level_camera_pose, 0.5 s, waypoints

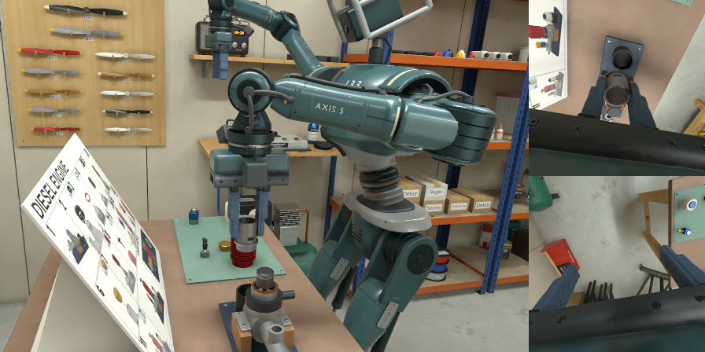R -133 35 1284, 0 100 0, 29 0 -96, 110. L -15 243 595, 0 100 0, 96 0 28, 29. Base. Camera 403, 1 26 97, 100 -5 0
R467509571500600500529500404110 L496561399500600500596500528029 B500500500

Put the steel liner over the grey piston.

L503559383500600500596500528000
